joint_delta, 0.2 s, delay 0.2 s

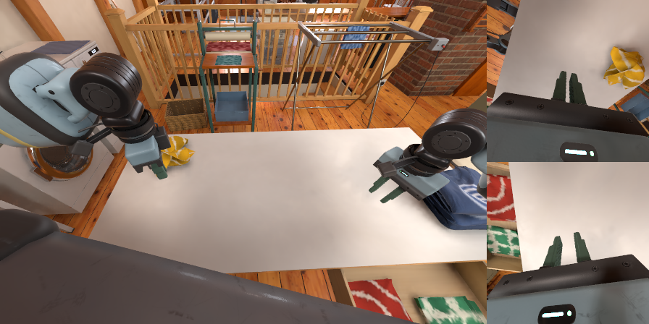R joints 107 57 -83 108 86 -91 102, 484 -294 914, 0 1 -100, 77 63 0, 24. L joints 110 61 -73 130 95 -102 15, 383 260 989, 0 2 -100, 81 59 0, 8. Torso joints 415. Base. Head 12 50. Camera 186 16 1317, 63 13 -77, 21 -98 0

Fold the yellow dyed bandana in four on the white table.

R500502500502499501500500 L501499500501501499502501 B519537615
